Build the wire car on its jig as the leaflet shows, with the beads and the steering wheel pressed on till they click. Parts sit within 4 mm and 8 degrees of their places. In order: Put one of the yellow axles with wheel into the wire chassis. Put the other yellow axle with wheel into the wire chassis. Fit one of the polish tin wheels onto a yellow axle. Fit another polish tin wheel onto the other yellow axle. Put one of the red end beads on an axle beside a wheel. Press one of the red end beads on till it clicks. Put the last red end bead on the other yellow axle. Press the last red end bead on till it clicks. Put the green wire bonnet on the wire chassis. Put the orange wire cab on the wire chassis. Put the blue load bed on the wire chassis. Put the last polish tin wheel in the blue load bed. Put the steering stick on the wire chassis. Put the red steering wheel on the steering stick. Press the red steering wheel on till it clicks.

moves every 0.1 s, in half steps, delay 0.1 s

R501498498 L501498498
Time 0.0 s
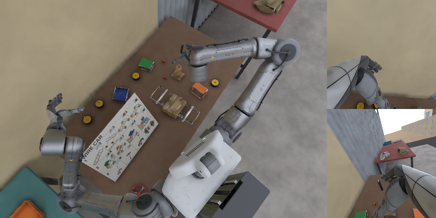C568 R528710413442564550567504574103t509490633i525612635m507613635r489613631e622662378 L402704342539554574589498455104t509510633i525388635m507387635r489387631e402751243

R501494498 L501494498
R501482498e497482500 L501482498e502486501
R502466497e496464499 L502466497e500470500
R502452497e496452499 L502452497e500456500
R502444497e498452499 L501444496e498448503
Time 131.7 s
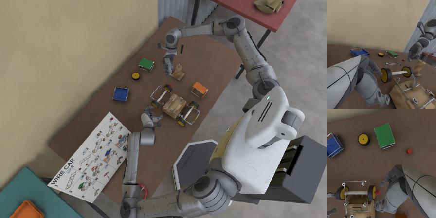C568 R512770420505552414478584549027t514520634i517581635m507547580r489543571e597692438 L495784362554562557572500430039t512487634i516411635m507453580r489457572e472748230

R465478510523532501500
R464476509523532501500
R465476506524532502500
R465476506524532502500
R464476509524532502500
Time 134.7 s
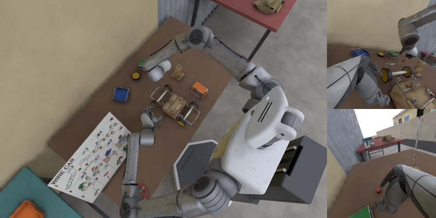C568 R502782451469569566592503540028t514520634i516581635m507547580r489543571e549684415 L495784362554562557572500430039t512487634i516412635m507453580r489457572e472748230

R534538522518528501500
R527530517517522503500
R517516510511514502500
hold
hold
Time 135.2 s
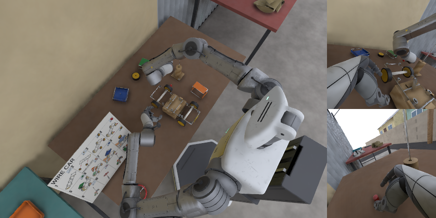C568 R509789456483559579598500521028t514520634i516581635m507547580r489543571e546698411 L495784362554562557572500430039t512487634i516412635m507453580r489457572e472748230

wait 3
L503498500
hold
hold
R502500503t500501500 L503498500
R500516517t501504500i500496500
R498532531500498500500t501505500i500495500
R498538534t501505500i500495500
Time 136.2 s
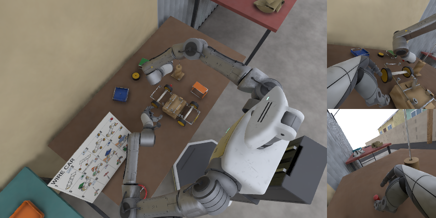C568 R509791459483559579598500521024t514522634i516579635m507547580r489543571e546702410 L495784362554562557572500430039t512487634i516412635m507453580r489457572e472748230

R496532528t501505500i500495500
R497518517t501504500i500495500
R501506504t501504500i500495500
Rt501504500i500495500
Rt501504500i500495500
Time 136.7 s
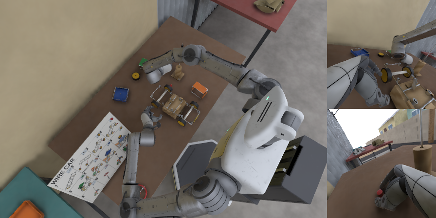C568 R507797464483559579598500522014t515529634i517572636m507547580r489543571e546708409 L495784362554562557572500430039t512487634i516412635m507453580r489457572e472748230

Rt501504500i500494500
Rt501504500i500494500
Rt501504500i501494500
Rt500501500i500498500
Rt500505499i500494498r500500499
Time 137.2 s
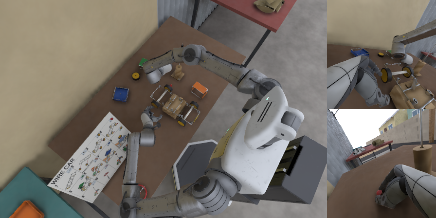C568 R507797464482559579598500522006t516534635i517565636m507547580r489543571e546707409 L495784362554562557572500430039t512487634i516412635m507453580r489457572e472748230

Rt501509497i501490496m500500497r500500497
Rt501512496i502489496
Rt501512496m500500497r500500497
Rt501513497i502490497m500500497r500500497
Rt501511497i501491497m500500497r500500497
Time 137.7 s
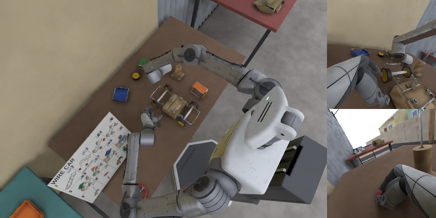C568 R507797464482559579598500522005t516534634i517563635m507547577r489543568e546707409 L495784362554562557572500430039t512487634i516412635m507453580r489457572e472748230

Rt501507499i501494499m500500497r500500497
R502494499t500506499i500495499m500500497r500501497 L505498496500502500500
R500470497m500500497 L523500481498508501500
R498438494500502500500r500501500 L544500462498516504500
R492410486t501507498i501494498 L566500444496524508500
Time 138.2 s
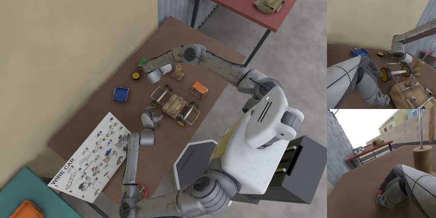C568 R507794463482559579598500522005t516534635i517564636m507548572r489544563e546702410 L498784359556563554569500428039t512487634i516412635m507453580r489457572e471746228

R486394478t501507498 L577500436496530508500
R482388471t501508498i501493498r500501500 L582500432495532506500
R482388471t501509497i502492497m500500499r500501499 L582502432493532508500
R485388469498502501500t501510497i502491497m500500498r500501498 L584502431493532508500
R488390464497502502500t501511497i502490497m500501497r500501497e504414495 L583502434493532508500
